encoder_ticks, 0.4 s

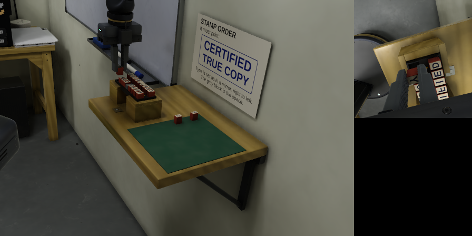R joints 31 42 83 0 55 -68, 472 -248 933, -1 0 -100, 60 -80 0, 16. Torso joints 528. Base. Camera -500 -464 1304, 88 3 -47, 9 -99 9
2400,2529,2988,2045,2678,1275,16,528,0,0,2048

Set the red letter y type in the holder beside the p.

2402,2529,2989,2045,2677,1271,0,528,0,0,2048
